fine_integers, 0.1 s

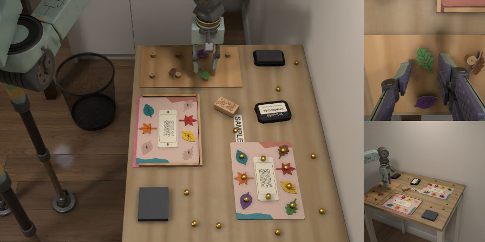R 675 136 54, 0 0 -100, -100 0 0, 38. Base. Camera 602 -820 1016, 0 61 -79, 100 0 0
67476,13608,5382,22166,-22220,-13,3766,0,0,0

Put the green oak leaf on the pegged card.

67476,13608,4782,22069,-22316,-13,3767,-13,1,0
